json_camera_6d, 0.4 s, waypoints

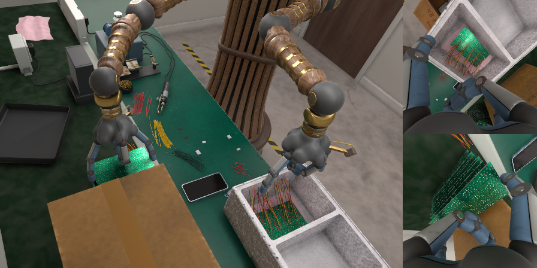R -252 102 981, 6 88 46, 51 37 -78, 0, tips 0 34 116, 100 0 182, 0 -6 142, -100 0 182. L 277 129 909, -8 76 64, 44 60 -66, 0, tips 0 -34 116, 109 0 180, 0 5 142, -110 0 179. Camera 962, 14 -66 -74
{"right": {"position": [-0.252, 0.102, 0.981], "rotation": [0.861, -0.283, 0.423, 0.505, 0.370, -0.780], "gripper": 0.000, "thumb": [0.000, 0.034, 0.116], "index": [0.100, 0.000, 0.182], "middle": [0.000, -0.006, 0.142], "ring": [-0.100, 0.000, 0.182]}, "left": {"position": [0.277, 0.129, 0.909], "rotation": [0.893, -0.236, 0.384, 0.444, 0.604, -0.662], "gripper": 0.000, "thumb": [0.000, -0.034, 0.116], "index": [0.109, 0.000, 0.180], "middle": [0.000, 0.005, 0.142], "ring": [-0.110, 0.000, 0.179]}}

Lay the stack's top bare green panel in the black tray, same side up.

{"right": {"position": [-0.278, 0.063, 0.966], "rotation": [0.936, -0.149, 0.319, 0.352, 0.407, -0.843], "gripper": 0.000, "thumb": [0.000, 0.034, 0.121], "index": [0.084, 0.000, 0.185], "middle": [0.000, -0.014, 0.131], "ring": [-0.083, 0.000, 0.184]}, "left": {"position": [0.277, 0.129, 0.909], "rotation": [0.893, -0.236, 0.384, 0.444, 0.604, -0.662], "gripper": 0.000, "thumb": [0.000, -0.034, 0.120], "index": [0.110, 0.000, 0.179], "middle": [0.000, 0.013, 0.131], "ring": [-0.109, 0.000, 0.179]}}
